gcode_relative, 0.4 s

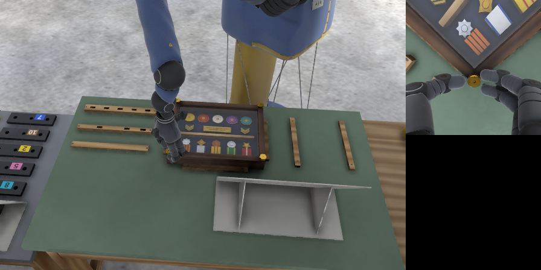R 129 -896 64, -1 0 -100, 99 -14 -1, 26, tips 0 -25 159, 15 21 158, -15 25 161. Base. Camera 736 -1365 1094, -43 46 -78, 72 69 1

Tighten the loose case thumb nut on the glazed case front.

G91 G1 X-0.3 Y0.3 Z0.1 A0.0 B-0.2 C6.4 S25.6
M100 (index) 0.0 -4.3 0.1
M100 (middle) 0.0 -1.3 0.0
